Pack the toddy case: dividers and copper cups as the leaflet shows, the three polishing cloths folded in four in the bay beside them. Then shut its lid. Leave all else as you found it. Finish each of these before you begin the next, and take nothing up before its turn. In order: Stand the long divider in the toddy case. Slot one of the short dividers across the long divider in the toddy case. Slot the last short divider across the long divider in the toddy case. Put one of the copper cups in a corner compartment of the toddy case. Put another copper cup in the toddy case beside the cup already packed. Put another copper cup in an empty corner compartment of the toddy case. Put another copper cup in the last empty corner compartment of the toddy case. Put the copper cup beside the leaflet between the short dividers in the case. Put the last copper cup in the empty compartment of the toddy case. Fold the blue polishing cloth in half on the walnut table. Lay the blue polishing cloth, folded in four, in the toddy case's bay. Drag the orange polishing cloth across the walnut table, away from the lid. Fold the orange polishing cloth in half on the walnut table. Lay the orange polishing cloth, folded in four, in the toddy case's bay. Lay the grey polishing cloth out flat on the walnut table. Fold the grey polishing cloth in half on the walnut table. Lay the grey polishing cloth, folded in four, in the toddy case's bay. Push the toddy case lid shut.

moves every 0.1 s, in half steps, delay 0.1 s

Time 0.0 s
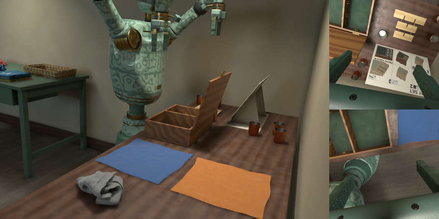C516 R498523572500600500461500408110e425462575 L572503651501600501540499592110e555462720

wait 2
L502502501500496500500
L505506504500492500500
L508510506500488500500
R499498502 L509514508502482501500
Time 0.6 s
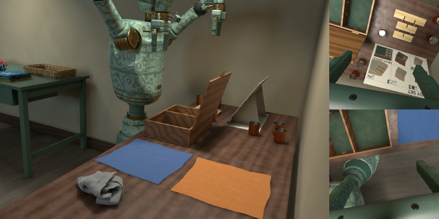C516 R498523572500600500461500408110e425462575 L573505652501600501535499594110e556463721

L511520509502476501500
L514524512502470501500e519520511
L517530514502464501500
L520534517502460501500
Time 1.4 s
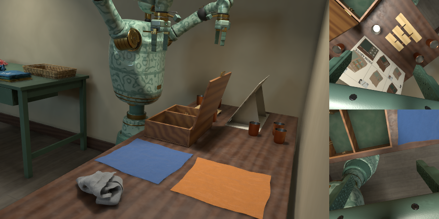C516 R498523572500600500461500408110e425462575 L581518658498600502480497598110e565472727

L522554527503438500500e526538525
L521558528503434500500e525538526
L519560530503432500500e525544529
L518564531503428500500e524546531
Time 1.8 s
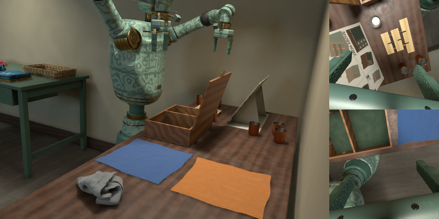C516 R498523572500600500461500408110e425462575 L585531664497600503438496579110e570481733

L517566533504424501500e521548534
L516568534503422500500e520550535
L511568536504420498500e517554538
L509570539504418498500
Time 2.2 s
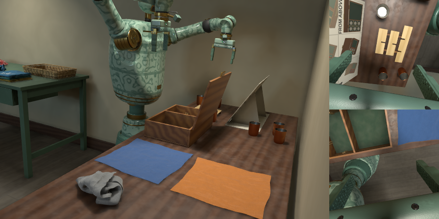C516 R498523572500600500461500408110e425462575 L588545671496600503406495534110e574491740

L506570539506416500500
L503570539504414498500
L500570540504414498500
L498568543504414498500
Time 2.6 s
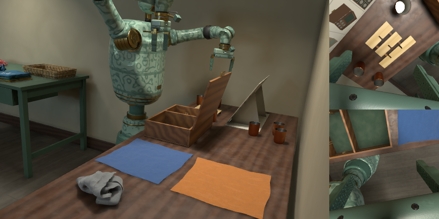C516 R498523572500600500461500408110e425462575 L589560679495600503404496474110e576502748

L495566543504414498500
L492564543503414497500
L489560543503416497500
L487558544504416498500
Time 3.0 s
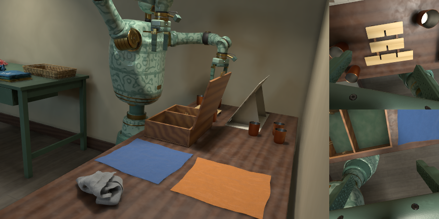C516 R498523572500600500461500408110e425462575 L588573688495600502436498423110e575512757

L485556542503418500500
L483552541501420498500
L482548540503422497500
L479544540503424497500
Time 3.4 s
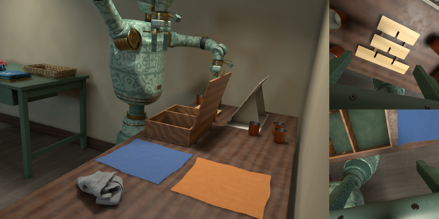C516 R498523572500600500461500408110e425462575 L584585696496600501489500401110e572520766

L479540537503428497500
L480538536501432498500
L479534534501434498500
L480530533501438498500
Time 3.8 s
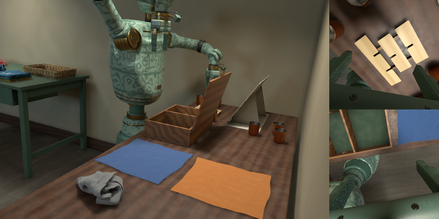C516 R498523572500600500461500408110e425462575 L580593704497600500538501408110e568526774

L480526530501442498500e481510528
L481524528501448498500
L481520526501452498500
L483516523501456498500
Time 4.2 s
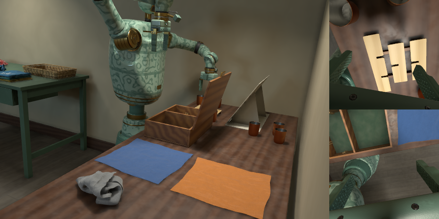C516 R498523572500600500461500408110e425462575 L577597709499600500567501426110e565528778

L486514520501462498500
L487512518500468500500
L488508514500474500500
L491508511500478500500
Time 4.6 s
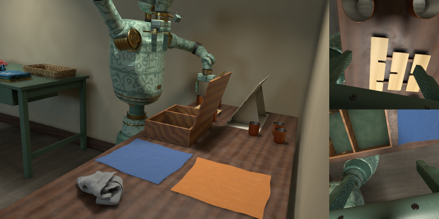C516 R498523572500600500461500408110e425462575 L573600713499600500585501448110e561530783

L495506509501482498500
L495504506500488500500
hold
hold
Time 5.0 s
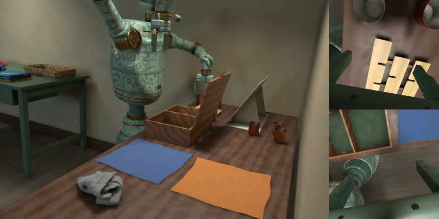C516 R498523572500600500461500408110e425462575 L573601715499600500590501456110e560530784

hold
L497510500501500498490
L496524499500500497469
L494540498
L493552496500500500485e503518490
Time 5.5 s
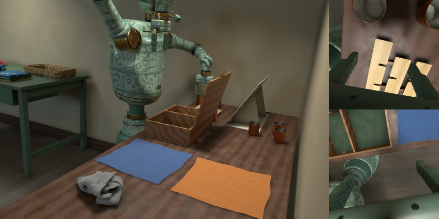C516 R498523572500600500461500408110e425462575 L572605715501600500590500456079e560533784

L493556496
L495556496
L497556500
L499556502
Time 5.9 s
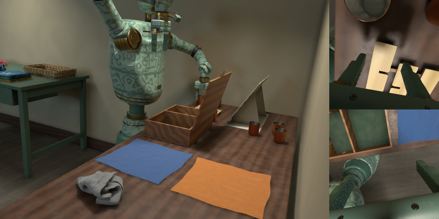C516 R498523572500600500461500408110e425462575 L571616714500600500590500456064e560538781

L500544500
L498528499
L500512500
hold
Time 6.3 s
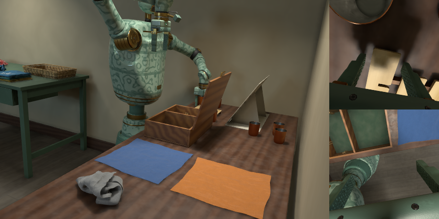C516 R498523572500600500461500408110e425462575 L571625714500600500590500456064e560541779

hold
hold
hold
L498500499500500500493
hold
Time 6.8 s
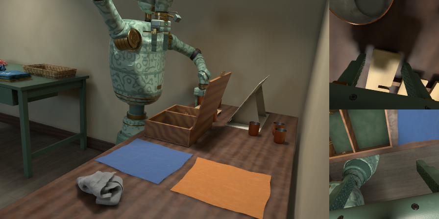C516 R498523572500600500461500408110e425462575 L571625714500600500590500456057e560541779

L499500502500500500493
hold
L500498500500500500493
hold
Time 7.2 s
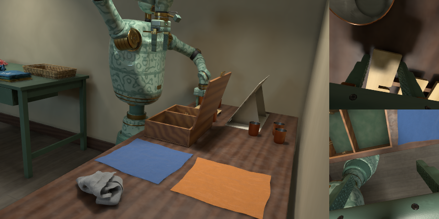C516 R498523572500600500461500408110e425462575 L571625714500600500590500456044e560541779

L500498500500500500493
hold
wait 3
R497502497501504498500
R494506492504508495500
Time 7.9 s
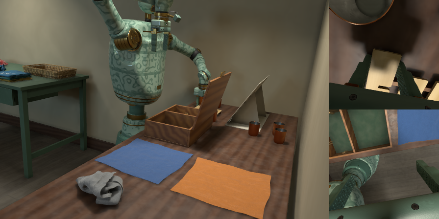C516 R498523572500600500461500408110e424462575 L571625714500600500590500456044e560541779

R489514485509514492500e474534481
R487522481513518490500e466550471
R488530477516522487500e463564466
R493538481522524487500e464578462
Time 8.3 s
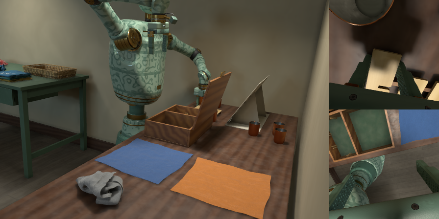C516 R496527569507600507451509413110e418472570 L571625714500600500590500456044e560541779

R501550490524526487500e473592458
R510560501528524489500e485604456
R524566515531518492500e502614452
R539568531531512495500e524618450
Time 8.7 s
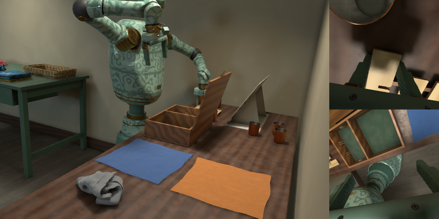C516 R496538567518596523439529427110e414493560 L571625714500600500590500456044e560541779

R556568548528508498500e550616451 L500500500
R569562567526500501500e573606454
R578554585520492504500e596590461 Le499502502
R579546599513488506500e615572469
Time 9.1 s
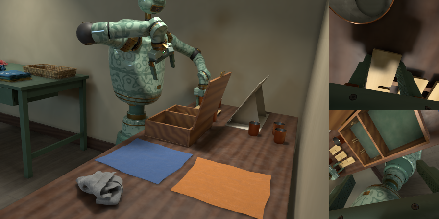C516 R509552578520589542437544437110e429515551 L571625714500600500590500456044e560541779

R577532604504482508500e629544478
R567526607495480509500e635522489
R559520600485480508500e636496500
R546518591478480507500e630476511
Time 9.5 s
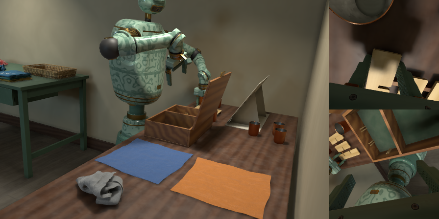C516 R525559600509589544442541429110e457521548 L571625714500600500590500456044e560541779

R535514577474482506500e619458520
R526512559469484505500e606448527
R522512542466488503500e591442532
R518510528466490500500e577440536
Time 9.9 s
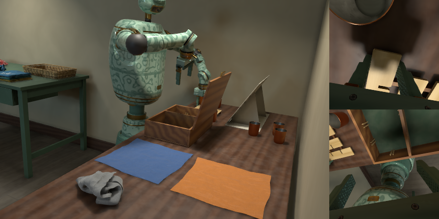C516 R532562615499597525451522416110e480511553 L571625714500600500590500456044e560541779

R511508518470492498500e558446534
R509506508473494498500e545454530
R506502502480496499500e532466522
R503500500487498497500
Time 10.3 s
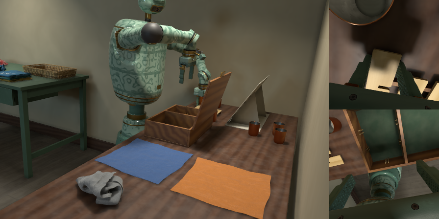C516 R535564618499600504456503410110e490501559 L571625714500600500590500456044e560541779

R500500500494500498500
hold
R500500500
hold
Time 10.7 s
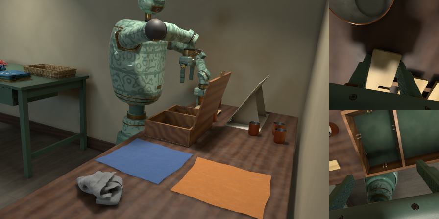C516 R535564618500600500456500410110e491500560 L571625714500600500590500456044e560541779

hold
R500500503 L498484499
R502500504500500500495 L498464499
R503498505 L500444500498502499500
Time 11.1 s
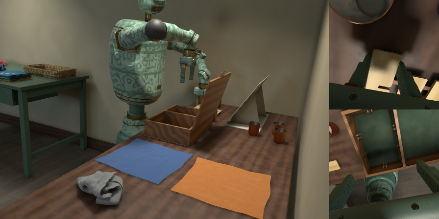C516 R536564619500600500456500410105e492500560 L571621714500600500590500456044e560540780

R505498507500500500496 L498432499
R505498510 L499432489494504498500e504466511
R507500511500500500496 L501442477490508497500
R507500511 L503460463481514494500
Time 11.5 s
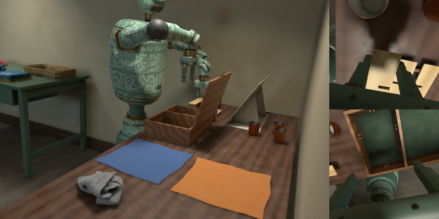C516 R537564620500600500456500410097e494500562 L571608711502600496588496453044e560533783

R507500511500500500497 L503476453477518493500
R507498511 L500484450474520491500
R508498509500500500496 L501484446472520489500
R508498509 L501484446472520489500
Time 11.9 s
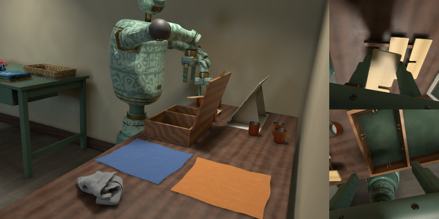C516 R538564623500600500456500410090e496499563 L571604701506597478581482444044e560534783

R507500511500500500496 L501486446472520489500
R507500511 L502486449472520489500
R507500511500500500496 L502484449472520489500
R507498511 L500482448474520491500
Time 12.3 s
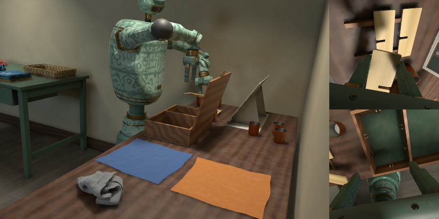C516 R540564625500600500456500410082e498499565 L571601690508591458570465438044e559536783

R508498509500500500497 L500482448472520492500
R508500509 L500482448471520491500
R507500511500498500496 L500484448472520489500e501510493
R507500511 L500482448472520489500e505508488
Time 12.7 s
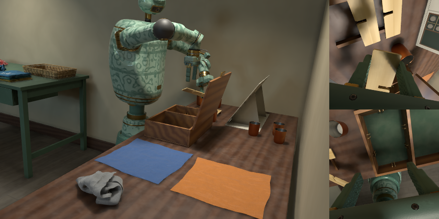C516 R542564627500600500456500410075e501499567 L571598679506580440558449437044e559539782

R508498509500500500496 L500482448472520489500
R508500509 L499482449472520489500
R507498511500500500496 L497482451472520489500
R507498511 L496480449474520491500
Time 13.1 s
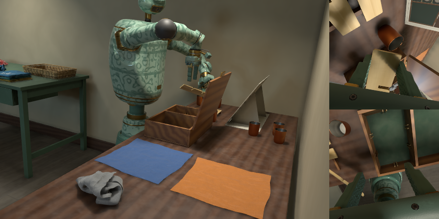C516 R543564629499600500456500410067e503499569 L571594668501566425545433441044e560541779

R507498511500500500496 L496480449474522491500
R508500509 L496480449474522491500
R508500509500500500496 L497480451471520491500
R507500511 L497480451471520491500e509520471
